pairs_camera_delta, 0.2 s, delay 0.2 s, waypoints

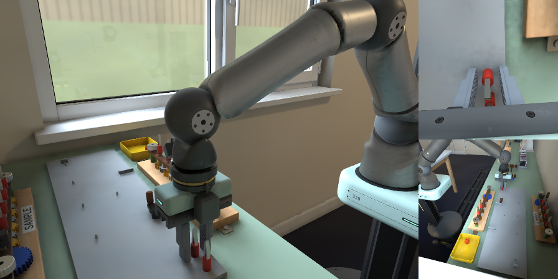R -23 178 468, 0 94 33, 83 -18 52, 28. Camera 1143, 0 -94 -33

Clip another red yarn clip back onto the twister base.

position x=+0 y=-1 z=-1 rotation rx=-0.1 ry=+0.3 rz=-0.1 grip=-28
